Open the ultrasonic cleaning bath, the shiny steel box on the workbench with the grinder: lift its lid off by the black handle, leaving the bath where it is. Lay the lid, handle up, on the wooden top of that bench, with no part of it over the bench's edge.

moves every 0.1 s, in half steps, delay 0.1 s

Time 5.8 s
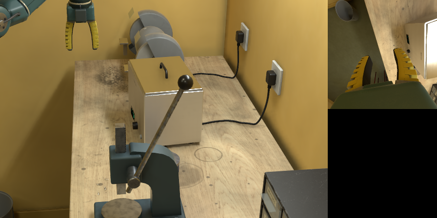C527 R446645644499600500599501515051e391609597

R596504479500498498500
R598504479500496498500
R598502479
R598502480500498498500
R596504479500498498500
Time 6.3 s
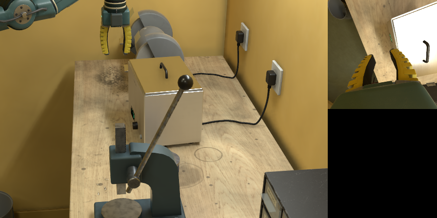C527 R475647637499600500598501517042e411604604

R596504479500496498500
R596504479
R590502480
R577502485499498496500
R562502489
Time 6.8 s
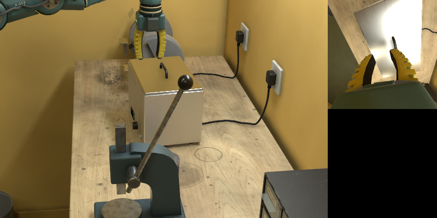C527 R500648632499600500598501520042e430593608

R544502492500498498500
R531502494
R514502498
hold
hold
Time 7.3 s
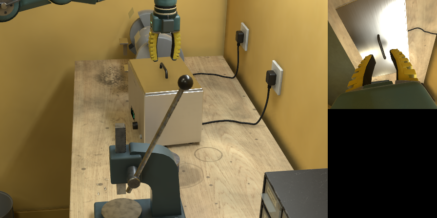C527 R507648630500600500598500521042e435589608

hold
R499512506
R499528510500498498492
R499538510
R499542506500498500485
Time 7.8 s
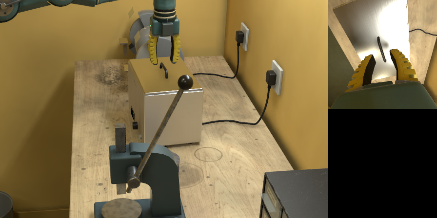C527 R507653632500600500598500521036e435591609

R501534504
R500524502
R500512502
hold
hold
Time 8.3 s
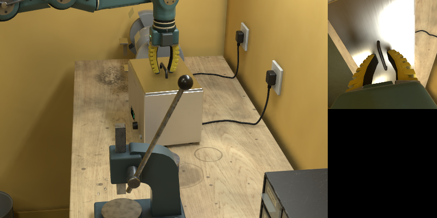C527 R506659632500600500598500522028e436592610

R500500500500500500472
hold
hold
hold
hold
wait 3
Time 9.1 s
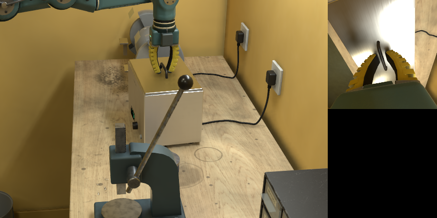C527 R507659632500600500598500522007e435593610

hold
hold
hold
hold
hold
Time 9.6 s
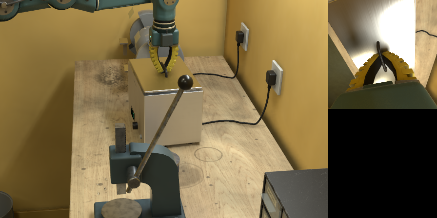C527 R506659632500600500598500522000e435593610

R502498500
R502496498
hold
R500498500
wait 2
R500486500e496504499
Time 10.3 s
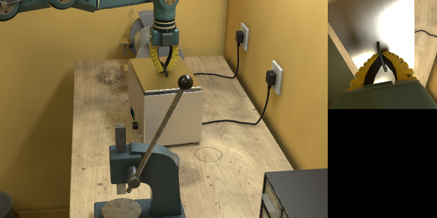C527 R507659632500600500598500522000e436592610

R498470498
R489456492
R478448485500502500500
R458460472500504502500
R439478461500504502500
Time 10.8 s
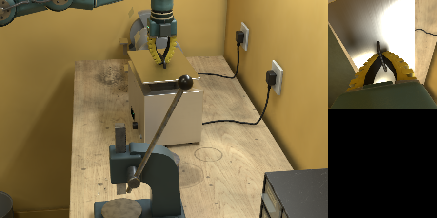C527 R503649630501600500598499521000e430595606

R422492451500504502500
R415498444500506502500
R411500441498506502500
R411502441498504502500
R413502443500504502500e420522454
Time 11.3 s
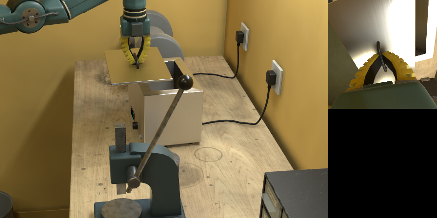C527 R481647616502600500599498517000e409608594

R417506444499506504500e424522455
R426520451
R435538457498504502500
R452556467
R469576477500500502500
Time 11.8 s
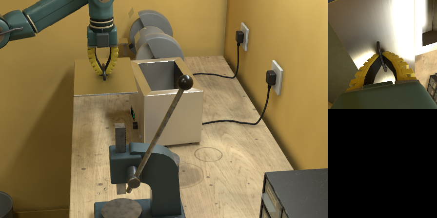C527 R461652602501600500599499513000e390615583

R488590488
R499600496
R504602501
R506598501
R506590501
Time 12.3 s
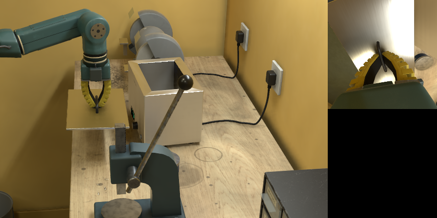C527 R459679600499600500599501513000e387622582

R506582501
R506572501
R506562501
R510548501
R514538502
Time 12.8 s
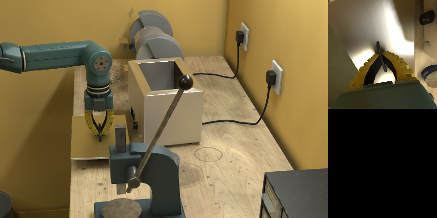C527 R460698600500600500599500513000e389626583

R512526502
R506518501
R502510500
hold
hold
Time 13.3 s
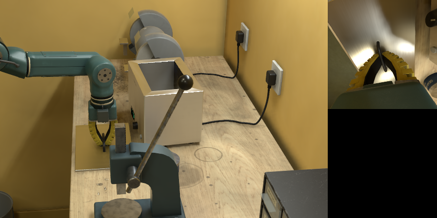C527 R463705601500600500599500513000e392627584

hold
hold
hold
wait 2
R500500500500500500540
R500498500500500500540
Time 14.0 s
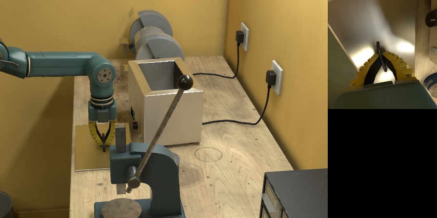C527 R463705601500600500599500513007e392627584

R500496500500500500540
R498496500500500500528
R500496500
R500494500500500500540
R500486500500500500540
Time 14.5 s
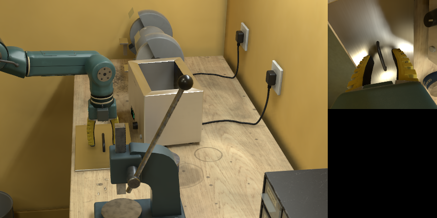C527 R463704601500600500599499513059e392627584

R498474500
R500458500
R500444500
R500434500
R500430500
